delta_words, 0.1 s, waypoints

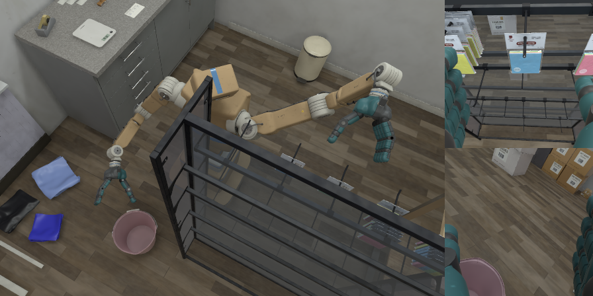R -481 1692 551, 11 23 -97, -91 -38 -19, 156, tips 0 -96 181, 43 93 184, 14 93 184, -14 93 184, -43 93 184. L 528 942 515, -35 45 -82, -91 3 41, 148, tips 0 89 181, 43 -85 184, 14 -85 184, -14 -85 184, -43 -85 184. Camera 2385, 5 88 46, 100 -6 0

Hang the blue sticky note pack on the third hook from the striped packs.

done
